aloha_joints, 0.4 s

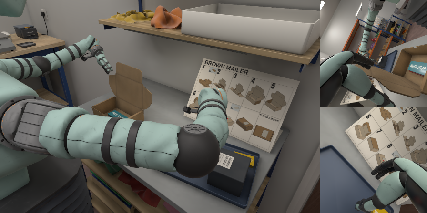R joints 57 86 -56 97 93 -50 33, 554 -392 920, 0 1 -100, 98 19 0, 62, tips 13 2 105, 18 76 105, 3 76 105. L joints 66 43 -23 52 163 -124 -57, 575 200 999, 9 -55 -83, 43 77 -47, 81, tips 13 9 104, 18 -87 105, 4 -87 105. Torso joints 226. Base. Camera -60 -647 1415, 66 53 -52, 62 -78 -1
[1.149, 0.749, -0.397, 0.900, 2.851, -2.158, -0.988, 1.00, 0.013, 0.009, 0.104, 0.018, -0.087, 0.105, 0.004, -0.087, 0.105, 0.989, 1.503, -0.979, 1.694, 1.622, -0.881, 0.574, 0.76, 0.013, 0.002, 0.105, 0.018, 0.076, 0.105, 0.003, 0.076, 0.105, 0.226, 0.000, 0.000, 0.000]

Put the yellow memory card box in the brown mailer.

[1.150, 0.749, -0.398, 0.899, 2.851, -2.159, -0.988, 1.00, 0.013, 0.009, 0.104, 0.018, -0.088, 0.105, 0.004, -0.088, 0.105, 0.966, 1.410, -0.892, 1.238, 2.009, -0.948, -0.035, 0.77, 0.013, 0.003, 0.105, 0.018, 0.076, 0.105, 0.003, 0.076, 0.105, 0.226, 0.000, 0.000, 0.000]
